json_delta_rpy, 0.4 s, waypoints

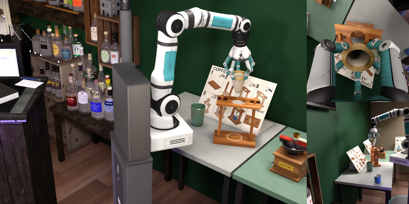R 493 103 377, 8 2 -100, -19 98 0, 83, tips 0 -48 146, 46 -15 146, 29 40 146, -29 40 146, -46 -15 147. Base. Camera -513 -1512 1110, 29 85 -43, 95 -32 1

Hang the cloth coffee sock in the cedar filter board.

{"arm": {"position": {"x": 1.7, "y": -18.0, "z": -13.5}, "rotation": {"roll": -1.5, "pitch": 4.5, "yaw": -6.7}, "grip": 0.43, "thumb": {"thumb_x": 0.0, "thumb_y": 8.4, "thumb_z": -1.5}, "index": {"index_x": -12.8, "index_y": 4.6, "index_z": -2.6}, "middle": {"middle_x": -8.1, "middle_y": -10.9, "middle_z": -2.5}, "ring": {"ring_x": 8.3, "ring_y": -10.8, "ring_z": -2.5}, "little": {"little_x": 12.2, "little_y": 4.0, "little_z": -2.5}}, "base": {"forward": 0.2, "left": 0.0, "turn_left": 0.0}}
